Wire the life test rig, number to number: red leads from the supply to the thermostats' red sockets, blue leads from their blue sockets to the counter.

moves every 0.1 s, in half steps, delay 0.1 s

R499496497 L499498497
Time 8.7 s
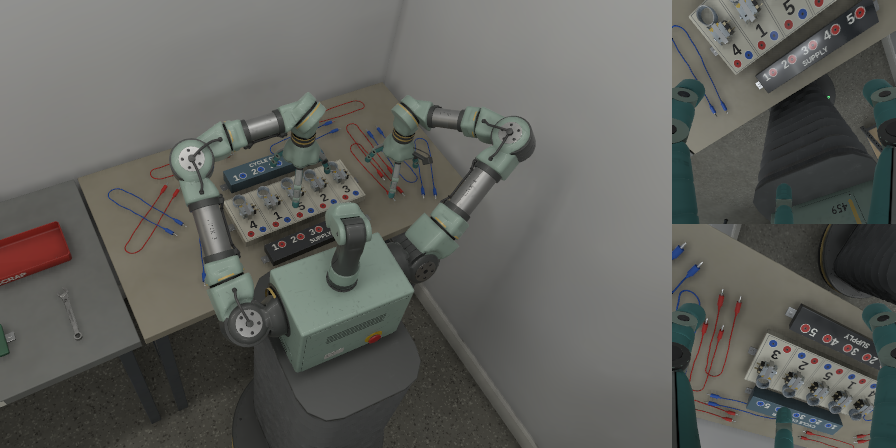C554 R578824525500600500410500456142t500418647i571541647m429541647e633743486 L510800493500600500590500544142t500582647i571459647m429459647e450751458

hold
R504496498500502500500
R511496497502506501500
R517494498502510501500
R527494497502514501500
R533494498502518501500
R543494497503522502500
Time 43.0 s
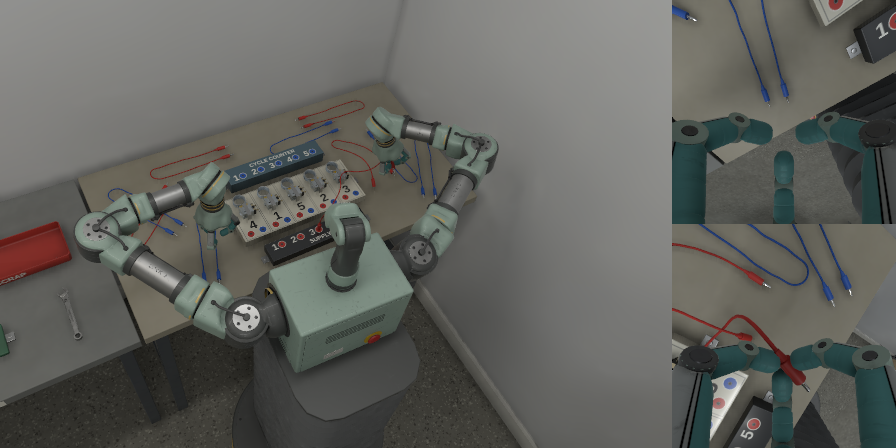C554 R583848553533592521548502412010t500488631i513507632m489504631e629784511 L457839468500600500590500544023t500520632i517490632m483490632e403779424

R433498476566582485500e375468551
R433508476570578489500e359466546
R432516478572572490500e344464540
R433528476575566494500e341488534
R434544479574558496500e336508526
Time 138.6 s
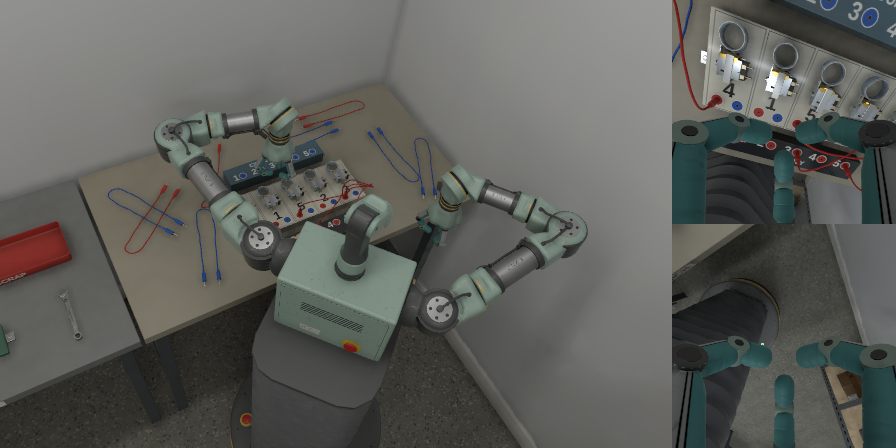C554 R611840483499600500589501454024t500480632i517510633m483510632e665774441 L496839529499600499520501598023t500520633i517490633m483490633e427787503

hold
hold
hold
L512500507
hold
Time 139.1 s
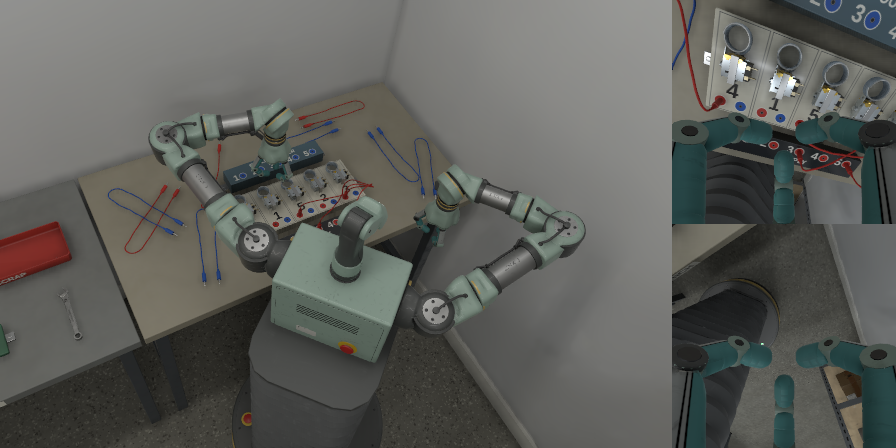C554 R608838481501600501589500454024t500480632i517510633m483510632e667774442 L493839527500600500520500598023t500520633i517490633m483490633e428787504

hold
hold
hold
hold
hold
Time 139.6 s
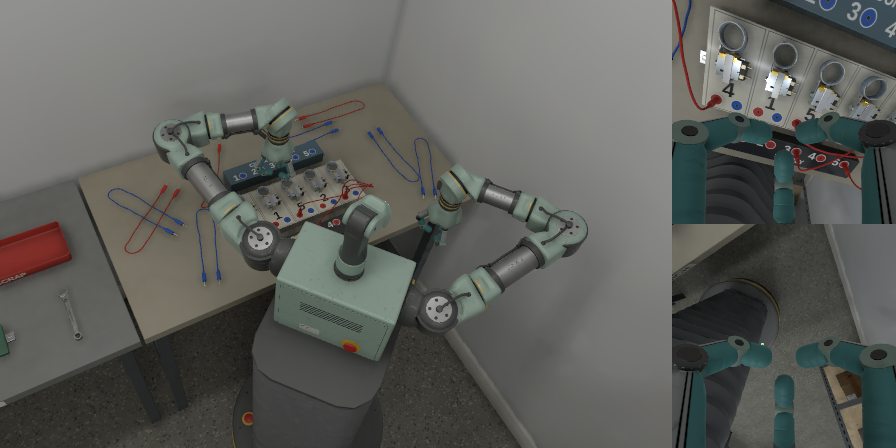C554 R610839482500600500589500454024t500480632i517510633m483510632e668774442 L494839528500600500520500598023t500520633i517490633m483490633e429787504

hold
hold
L482500524503480499500
L460504551504458500500
L436508581507430499500
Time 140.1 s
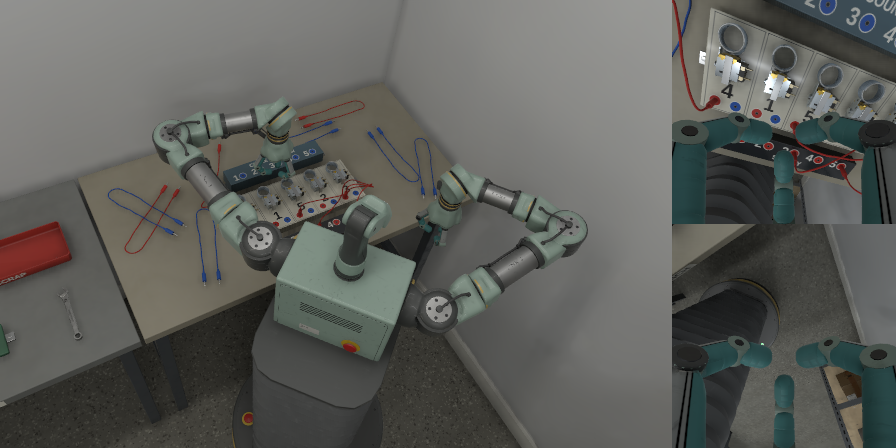C554 R610839482500600500589500454024t500480632i517510633m483510632e667774442 L493839530500600500515500599023t500520633i517490633m483490633e429787504

L423514599510410499500
L417516609511398497500
L415520613512392495500
L412522614513392494500
L412526614514392492500
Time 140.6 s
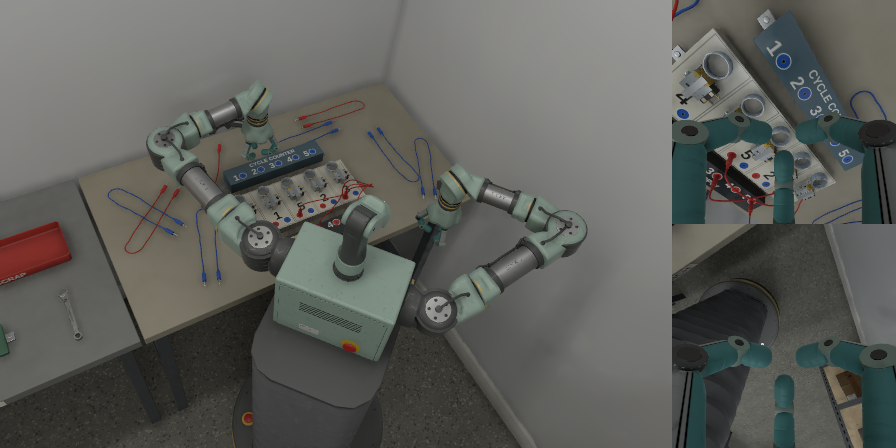C554 R610839482500600500589500454024t500480632i517510633m483510632e667774442 L477843552500600506450495587023t500520633i517490633m483490633e425791501

L410532617515392490500
L411538620513392489500
L409550623514396487500
L410560621512402486500
L416576611511422488500
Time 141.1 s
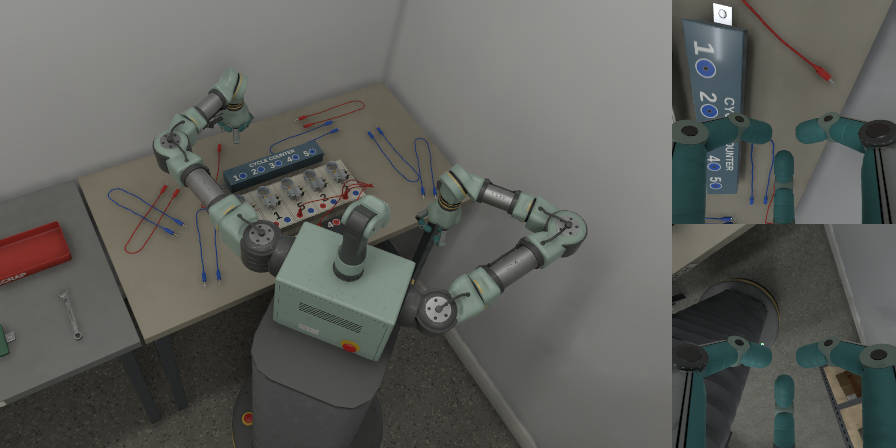C554 R610839482500600500589500454024t500480632i517510633m483510632e667774442 L458851578499599515404496526023t500520633i517490633m483490633e428796504

L429584596508444491500
L452584565506470497500
L474572538
L489546515
L498522503502500501500
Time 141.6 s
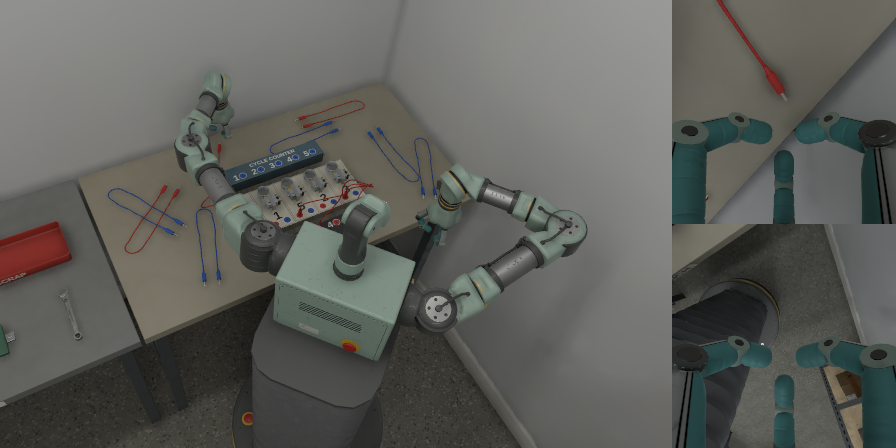C554 R610839482500600500589500454024t500480632i517510633m483510632e667774442 L445868594499598518400500494023t500520633i517490633m483490633e439805512

hold
hold
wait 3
L502494497
L502492497
hold
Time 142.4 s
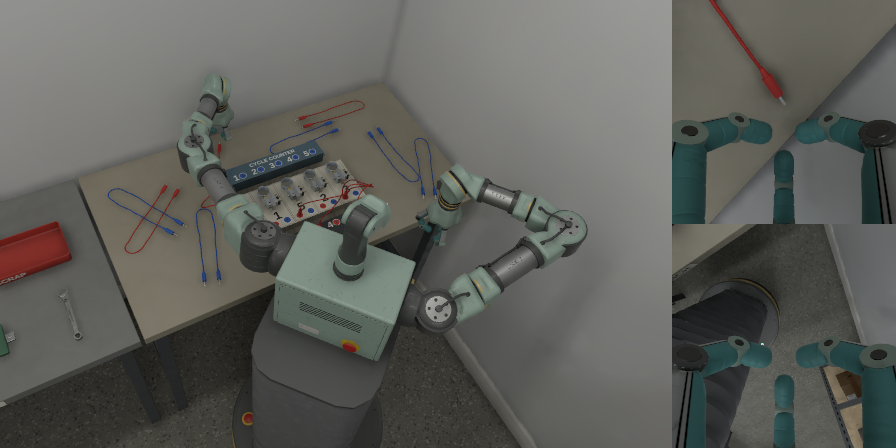C554 R610839482500600500589500454024t500480632i517510633m483510632e667774442 L445870594499598519400500494023t500520633i517490633m483490633e441806513

hold
hold
L502512480
L503528467501502498500
L501550457
